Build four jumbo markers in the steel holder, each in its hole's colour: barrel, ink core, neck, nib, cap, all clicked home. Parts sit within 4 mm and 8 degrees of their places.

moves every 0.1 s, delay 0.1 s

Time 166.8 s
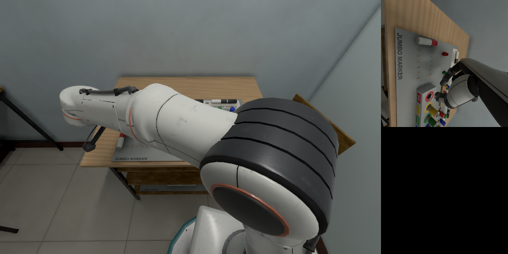C551 R461628359569571515448534579006t530544677i530591678m508551603r487547596l472548588e519536271

R486501502489490512500
R486501502489490512500
R486502502489490512500
R485502503489490513500
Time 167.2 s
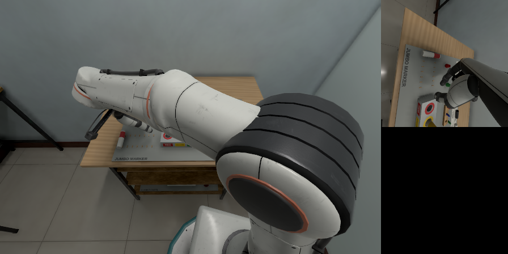C551 R453629359554583512431535563006t530544677i530591678m508551603r487547596l472548588e522535271

R486502503489490513500
R487503503489490512500
R486504503489490512500
R485504503489490512500
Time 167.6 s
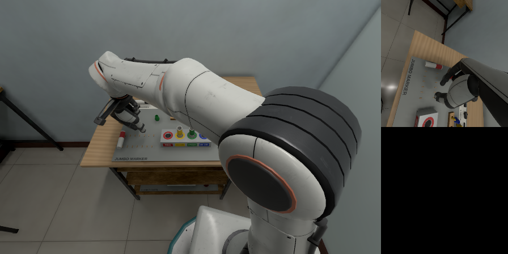C551 R445630360537593505416531545006t530544677i530591678m508551603r487547596l472548588e523536275

R485504503489490512500
R485505503488490512500
R486506504488490512500
R485506504488490512500
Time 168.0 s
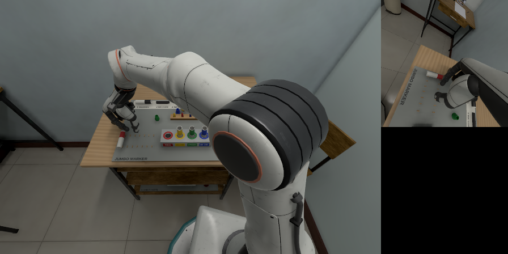C551 R437632361521598495406522527006t530544677i530591678m508551603r487547596l472548588e520539283

R485507503489490512500
R485508503489490512500
R486509502488490511500
R488509502489492510500
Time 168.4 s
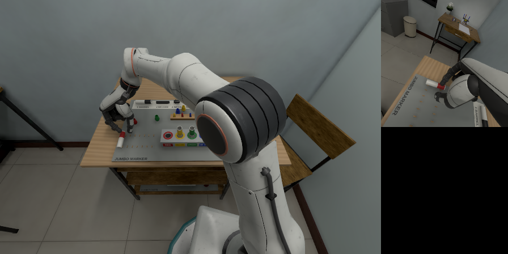C551 R429635362507598482401508509006t530544677i530591678m508551603r487547596l472548588e516546294

R491509502492494508500
R495507500495496506500
R498505499497497503500
R500502499498499501500
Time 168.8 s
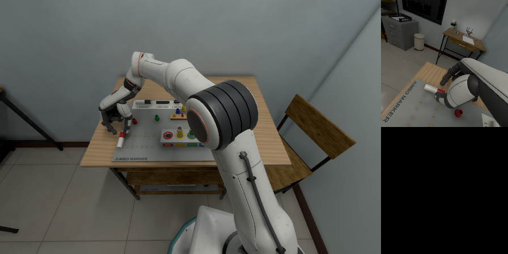C550 R424635363498596471400497497006t530544677i530591678m508551603r487547596l472548588e514550304

R501501499499500501500
hold
hold
hold
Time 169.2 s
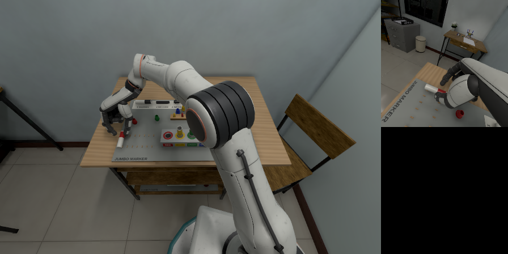C550 R424636363497595469400496496006t530544677i530591678m508551603r487547596l472548588e513551306

R500503500
R499507500500499499500
R500510500
R500511500
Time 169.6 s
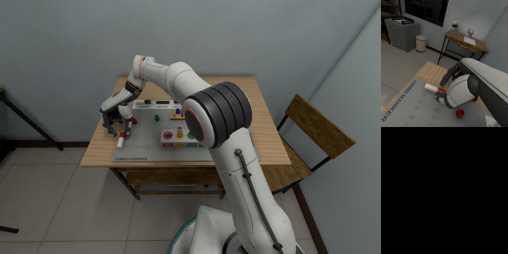C550 R423638364498595469400497495006t530544677i530591678m508551603r487547596l472548588e513552306

R501511499
R501508499
R501503499
R501501499
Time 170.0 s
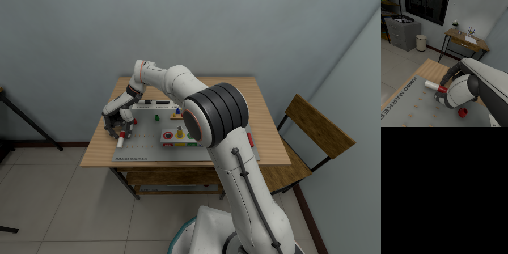C550 R424643364498595469400497495006t531544677i530591678m508551603r487547596l472548588e512553307

Rt499500500
Rt498500500
R500501499
Rt499499501
Rt501499501
Rt502499501
Rt503501500i500494500
Rt502514499
Ri500494500
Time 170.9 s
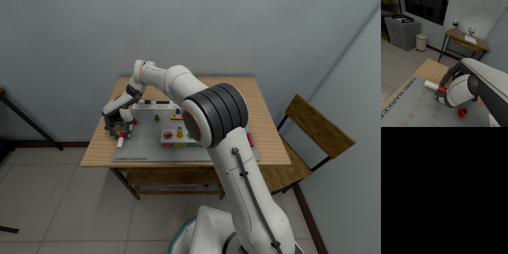C550 R423643364498595469400497495006t532544678i530590678m508551603r487547596l472548588e512553308

Rt500512499
Ri500494499
Rt498508498i500490497
Rt497508498i499488496
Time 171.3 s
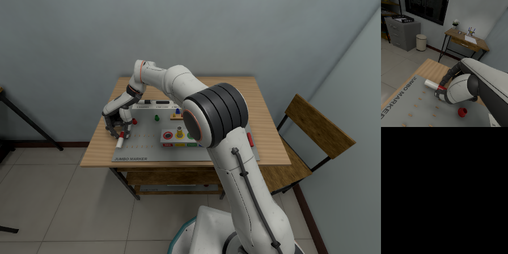C551 R425645361498595469400497495000t533550678i530588679m508551603r487547596l472548588e513556304

Rt496508498i499487496
Ri499487496
Ri499487496
hold
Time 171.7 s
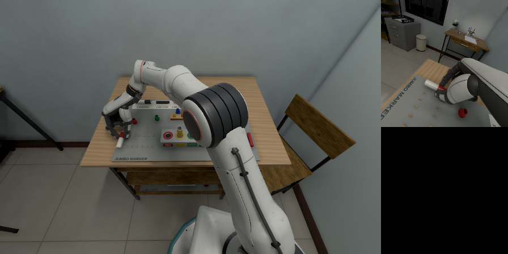C551 R423646363498595469400497496000t532549679i530586679m508551603r487547596l472548588e511557306

hold
R501496499
R502490499502500500500i500488496
R502481498505502499500
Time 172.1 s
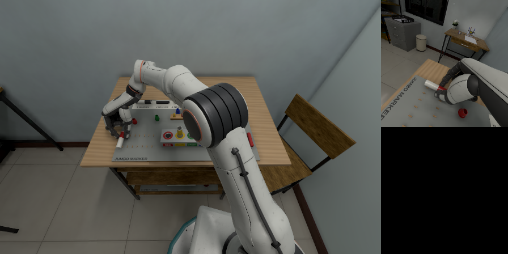C551 R423646363498595469400497496000t531548679i529585678m508551603r487547596l472548588e511557306

R502475496509505496500t502510497i501490496
R504473495512507494500
R506473494515508493500i500491497
R509475495516508492500t503511498i498493498
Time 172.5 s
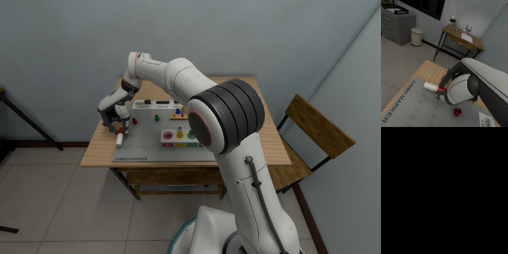C550 R425633363502598480400502502000t530547679i531583677m508551603r487547596l472548588e515545299

R511477494516508492500i497493499
R514479494516509492500
R516481494516509492500
R517484493516508492500
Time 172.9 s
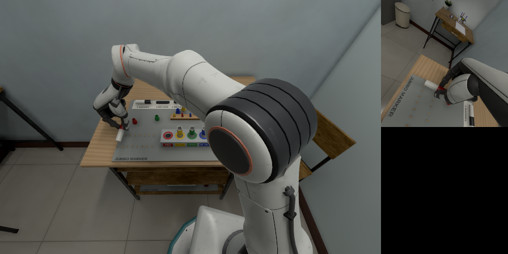C551 R430627362512599502402511518000t533548679i529585679m508551603r487547596l472548588e521539282

R518486493516508491500
R519488494516508491500
R520490494515509491500
R521492494516509491500
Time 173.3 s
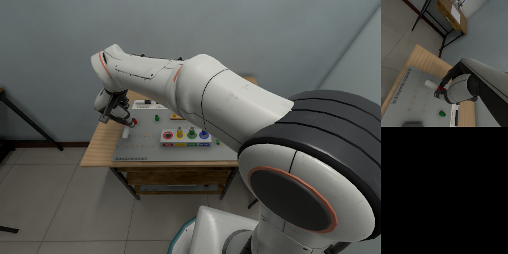C551 R438621361525594522407516534000t533548679i529585679m508551603r487547596l472548588e528533269

R521493495516508491500
R521495495516508491500
R521497495516509491500
R522499495516509491500
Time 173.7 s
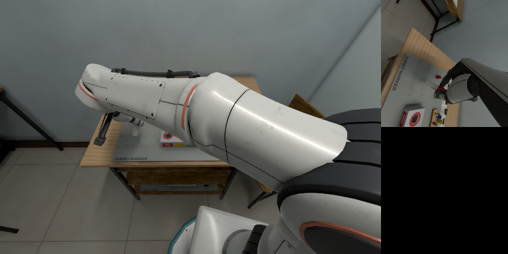C551 R448618359539584538415517550000t533549679i529585679m508551603r487547596l472548588e533531261

R522500495515509491500
R522501496515509491500
R521502496516510491500
R521504496516510491500
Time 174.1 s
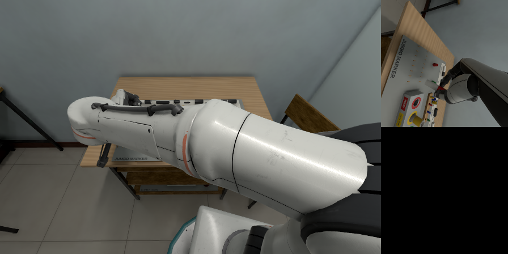C551 R458617358554568549425513564000t533549679i529585679m508551603r487547596l472548588e535531258

R521505496516509491500
R522508497516509490500
R521509497515509491500
R517510497513509492500
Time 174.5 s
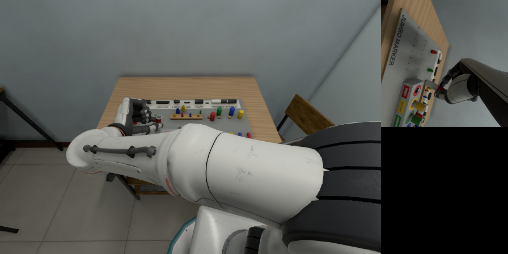C551 R467618357568549555435505576000t533549679i529585679m508551603r487547596l472548588e530531259

R513510498511507493500
R508509499507505495500
R505507500504503497500
R503504500502502498500
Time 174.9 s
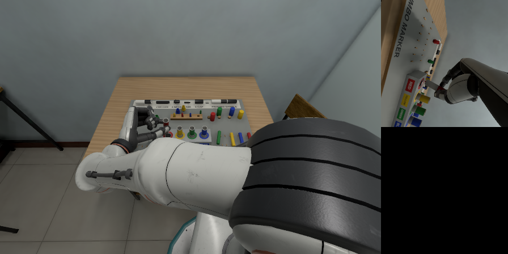C551 R473622356577534554443497582000t533549679i529585679m508551603r487547596l472548588e522534262

hold
hold
hold
hold
R501500499498500498500
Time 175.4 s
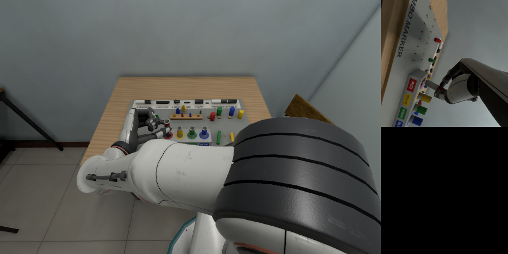C551 R474623356578532554444497583000t533549679i529585679m508551603r487547596l472548588e519534263

R500499499495500497500
R499499499494500497500
R500499499494500497500
R500499499495500498500
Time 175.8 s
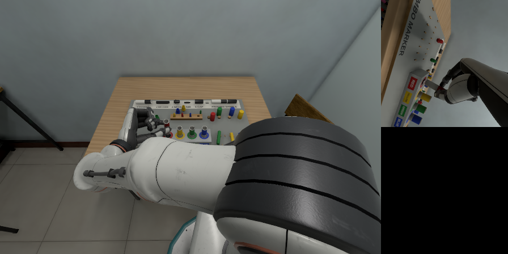C551 R474623355579532552444504583000t533549679i529585679m508551603r487547596l472548588e520534263

R500498499496500498500
R501499499497500499500
R501500500498500500500
hold
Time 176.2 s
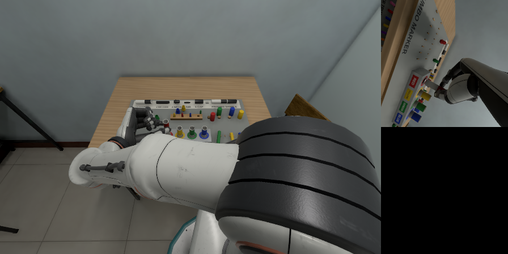C551 R473623355580532550444511582000t533549679i529585679m508551603r487547596l472548588e520534263

R501499500
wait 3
R501500500
R501500500499500500500
R501502500
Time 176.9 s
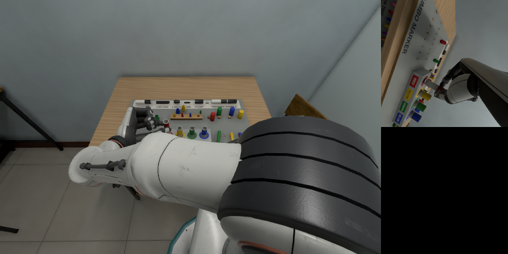C551 R473623355580533550444511582000t533549679i529585679m508551603r487547596l472548588e520534263

R501503500
R501504500
R501504500
R501503500
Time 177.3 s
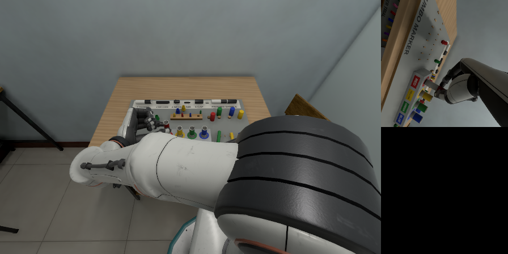C551 R473624355580533549444512582000t533549679i529585679m508551603r487547596l472548588e520534263

hold
hold
R501503500500500501500
R501508501
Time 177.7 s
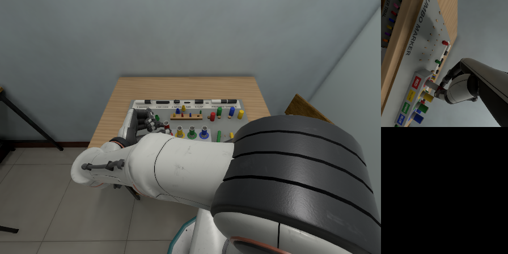C551 R473625355580533549444512582000t533549679i529585679m508551603r487547596l472548588e519535264

R501513501
R500515500
R500513499
R501508499
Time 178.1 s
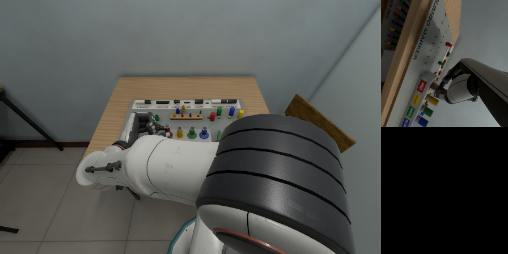C551 R473631355580534549445512582000t533548679i529585679m508551603r487547596l472548588e516536265

R501504500
R501501500
hold
hold
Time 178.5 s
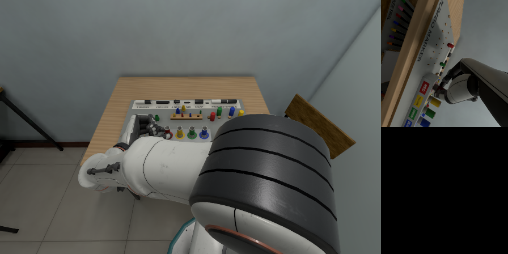C551 R473633355580534549444512582000t533548679i529585679m508551603r487547596l472548588e515536266

Rt500507498i501503500
Rt497492501i500519503m500501500
Rt493466502i499538503m500505501r500502500l501501500
Rt491449500i494552499m501508501r499507498l500504498
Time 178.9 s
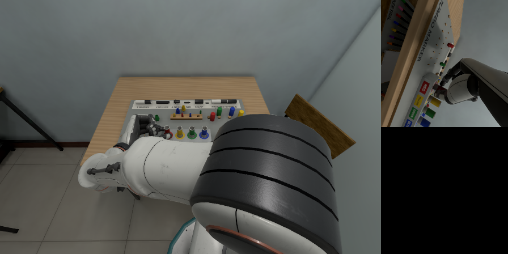C551 R473633355580534549444512582007t532546679i529596681m508552603r487547596l472548588e515536266

Rt492449496i493541495m501509503r499506499l499505496
Rt495465494i495525494l499505498
Ri497510497r500502500l500502500
Rr500502500l500502500
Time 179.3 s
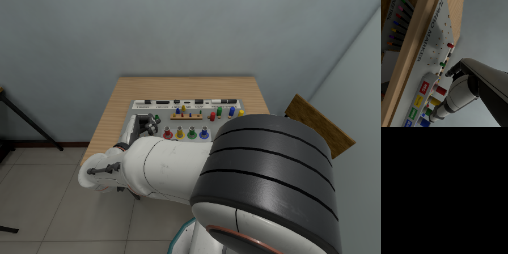C551 R473633355580534549444512582093t522488676i522643678m509561606r486553595l471554585e515536266

Rr500502500
Rr500502500
Rl500501500
Rr500502499
Rt499507502i500492502
R501495500500501502500t499512502i500487502
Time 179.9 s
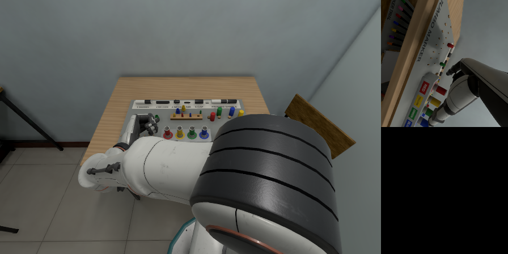C551 R473633355580534549444512582099t522484675i521648676m509561606r486557594l470556585e515536266

R502489500501503503500t500515501i500484501
R503483501503506505500i500488500
R504480501504509507500t500508499i500490500
R508476501504512509500t500510500i500488500
